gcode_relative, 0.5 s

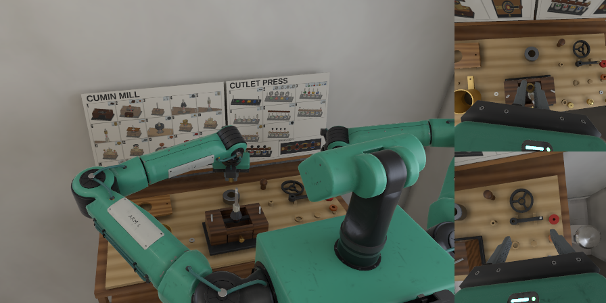R 588 -251 166, 35 0 -94, 1 -100 0, 84. L 584 79 234, 40 -13 -91, -30 -96 0, 17. Camera -290 343 932, 80 -23 -55, -27 -96 0

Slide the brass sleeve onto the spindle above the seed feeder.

T2 G91 G1 X-47.5 Y-0.8 Z12.5 A0.0 B-0.2 C0.0 S0.0
